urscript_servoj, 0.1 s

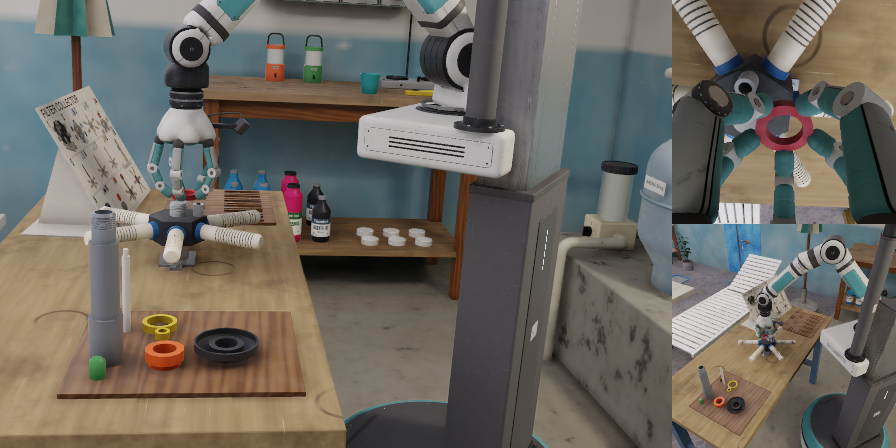R joints -51 34 102 1 43 -26, 398 423 139, -1 1 -100, 23 97 1, 41, tips 0 -28 146, 27 -9 146, 17 24 146, -17 23 146, -28 -9 146. Torso joints 667. Base. Camera -483 1528 482, 44 -85 -27, -88 -47 6
servoj([-0.8914, 0.5984, 1.7814, 0.0131, 0.7574, -0.4543])
rq_move(188)
set_thumb([0.000, -0.028, 0.146])
set_index([0.027, -0.009, 0.146])
set_middle([0.017, 0.024, 0.146])
set_ring([-0.017, 0.023, 0.146])
set_little([-0.028, -0.009, 0.146])
set_torso([0.667])
set_base([0.000, 0.000, 0.0000])

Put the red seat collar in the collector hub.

servoj([-0.8360, 0.6199, 1.7543, 0.0015, 0.7687, -0.4374])
rq_move(212)
set_thumb([0.000, -0.016, 0.140])
set_index([0.009, -0.002, 0.137])
set_middle([0.005, 0.006, 0.136])
set_ring([-0.005, 0.007, 0.137])
set_little([-0.009, -0.002, 0.137])
set_base([0.000, 0.000, -0.0004])
